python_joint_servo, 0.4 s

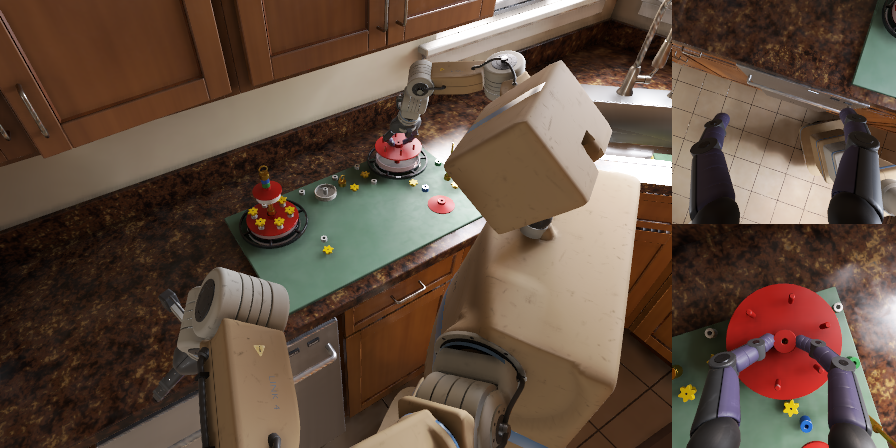R joints 112 60 -123 81 -68 -14 -111, 467 -591 100, 30 -36 -88, -77 -64 0, 21, tips 0 -18 146, 0 19 146. L joints 156 56 -126 120 -73 18 -129, 407 349 295, 46 -8 -88, -17 -98 0, 126, tips 0 75 146, 0 -74 147. Torso joints 566. Base. Camera 31 528 917, 37 -60 -70, -87 -49 -4
right.servo_j([1.960, 1.056, -2.148, 1.409, -1.179, -0.238, -1.945])
right.gripper.move(0.021)
right.move_thumb(0.000, -0.018, 0.146)
right.move_index(0.000, 0.019, 0.146)
left.servo_j([2.721, 0.984, -2.191, 2.096, -1.275, 0.310, -2.243])
left.gripper.move(0.126)
left.move_thumb(0.000, 0.075, 0.146)
left.move_index(0.000, -0.074, 0.147)
torso.move(0.566)
base.move(0.000, 0.000, 0.000)

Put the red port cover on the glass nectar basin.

right.servo_j([1.951, 1.053, -2.148, 1.407, -1.173, -0.240, -1.940])
right.gripper.move(0.006)
right.move_thumb(0.000, -0.004, 0.141)
right.move_index(0.000, -0.003, 0.137)
